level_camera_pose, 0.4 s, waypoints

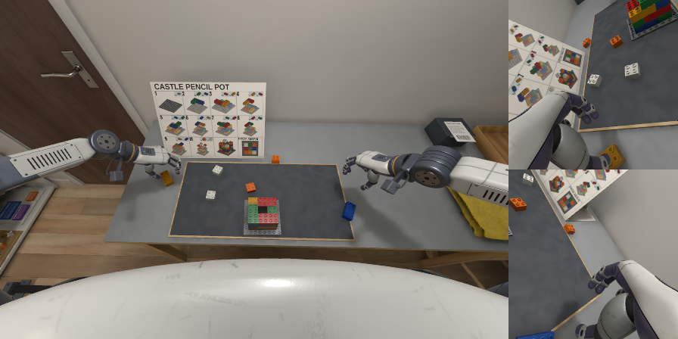R 329 554 313, 0 100 0, -51 0 86, 55, tips 14 12 125, 24 81 126, 6 82 125, -10 40 66, -22 39 59. L -318 613 369, 0 100 -1, -91 0 -41, 54, tips 15 -12 124, 24 -81 125, 6 -81 125, -10 -40 66, -21 -39 59. Base. Head -1 58. Camera 696, 0 85 53, 100 0 0
R582638328500600500449500586055t500500500i500500500m500500500r500500500l500500500 L421653342500600499409500459054t500500500i500500500m500500500r500500500l500500500 B500500500 E500500

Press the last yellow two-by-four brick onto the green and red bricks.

Rm499500500 L413658346500600499420500441054l501500500
